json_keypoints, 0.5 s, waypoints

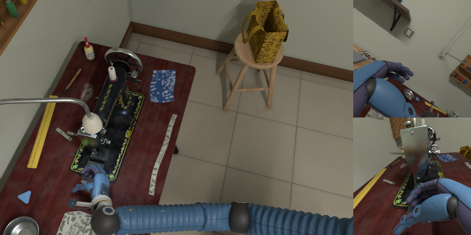R 981 -284 789, 76 -12 -64, -15 -99 1, 54, tips 15 7 144, 23 76 142, 6 76 142, -10 75 136. L 634 72 1117, 51 -85 -15, -86 -51 -4, 116, tips 15 27 139, 23 -111 142, 6 -111 142, -11 -111 137. Camera 620 4 1929, 8 -48 -87, -97 -24 5
{"right": {"points": [890.1, -269.8, 866.5, 986.4, -247.4, 789.0, 975.6, -320.4, 789.7], "thumb": [15.2, 7.2, 143.7], "index": [23.0, 75.8, 142.2], "middle": [5.8, 76.2, 141.9], "ring": [-10.0, 75.0, 136.5]}, "left": {"points": [573.1, 173.4, 1135.4, 575.7, 37.0, 1114.8, 692.8, 106.4, 1120.2], "thumb": [15.1, 26.8, 138.8], "index": [23.1, -110.9, 142.2], "middle": [6.0, -110.8, 142.1], "ring": [-10.5, -111.5, 137.5]}}

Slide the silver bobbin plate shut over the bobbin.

{"right": {"points": [888.9, -279.5, 863.2, 985.5, -255.3, 786.8, 975.5, -328.6, 786.6], "thumb": [15.3, 7.7, 143.9], "index": [22.8, 76.5, 142.4], "middle": [5.8, 75.9, 142.1], "ring": [-11.9, 79.4, 138.7]}, "left": {"points": [573.1, 172.7, 1135.1, 575.8, 36.3, 1114.5, 692.8, 105.7, 1120.0]}}
